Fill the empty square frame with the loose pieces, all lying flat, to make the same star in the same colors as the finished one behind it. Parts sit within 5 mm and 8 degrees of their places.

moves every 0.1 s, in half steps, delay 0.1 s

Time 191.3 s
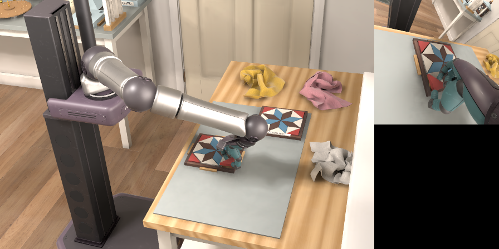C535 R517774579499600500452499588015t517526607i517567608m507544568r490541561l478540555e453688558

R498506501497506502500
R498514501493510505500
R498514504493510505500
R497510507
R496504508
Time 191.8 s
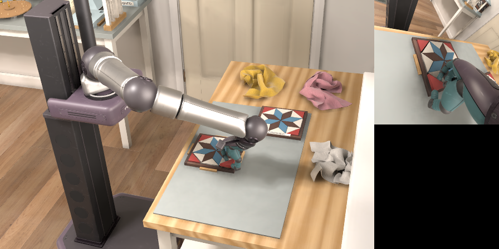C535 R516775579497600497456501590015t517526607i517567608m507544568r490541561l478540555e453688558

R494502509
hold
R496502505
hold
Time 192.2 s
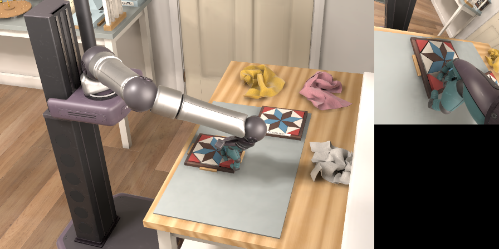C535 R516776580497600497456501590015t517526607i517567608m507544568r490541561l478540555e453688558

R498504501
R498502501t500501500i500499500
Rt500499500i500501500
Rt500496500i500503500
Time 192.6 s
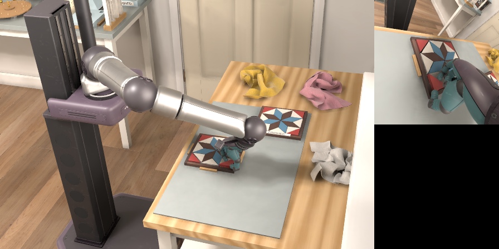C535 R516777580497600497456501590015t517526607i517567608m507544568r490541561l478540555e453688558

Rt499494501i499505500
Rt499497500
hold
Ri500502500
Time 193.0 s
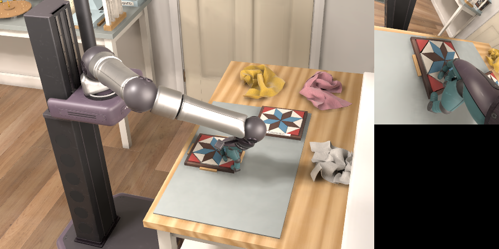C535 R516777581497600497456501590022t516521607i517572608m507544568r490541561l478540555e453688558

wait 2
R498488501502500496500i500501500
R498478501505500494500
R504460509505500494500m500500502r500500501l500500501
R509448520t501500500m500500504r500500502l500500502
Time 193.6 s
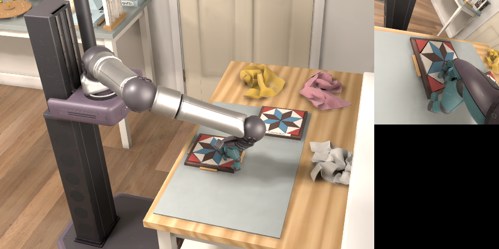C535 R516775581499600499456501590022t516521607i517573608m507544568r490541561l478540555e451687557

R520432539m500500504
R526422555m500500503r500500502l500500502
R536418568m500500502r500500502e522468521
R539422576i500499500r500500502e524488517
